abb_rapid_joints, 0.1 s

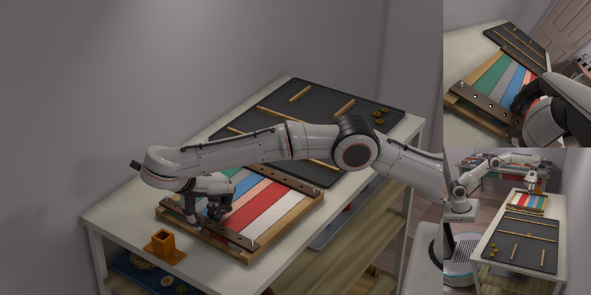R joints -25 53 47 -82 140 80, 679 166 48, -1 -4 -100, -34 -94 4, 35, tips 21 39 175, 34 96 178, 9 95 177, -14 61 80, -33 60 72. Torso joints 378. Base. Camera 121 1349 1132, 33 -77 -55, -93 -37 -4
MoveAbsJ [-25.5,52.6,46.7,-81.8,139.5,79.6], vmax, fine, tool0;
g_MoveTo 35.1;
Set_thumb [20.6,39.0,175.5];
Set_index [33.7,95.9,177.5];
Set_middle [9.1,94.9,177.3];
Set_ring [-13.7,60.8,79.7];
Set_little [-32.5,59.8,72.3];
Set_torso [378.5];
Set_base [0.0,0.0,0.0];

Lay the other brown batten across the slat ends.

MoveAbsJ [-25.5,52.4,45.5,-83.7,141.9,77.1], vmax, fine, tool0;
g_MoveTo 38.1;
Set_thumb [21.6,36.0,176.5];
Set_index [33.8,96.5,178.2];
Set_middle [9.1,95.9,177.3];
Set_ring [-13.7,56.8,93.7];
Set_little [-29.5,55.8,84.3];
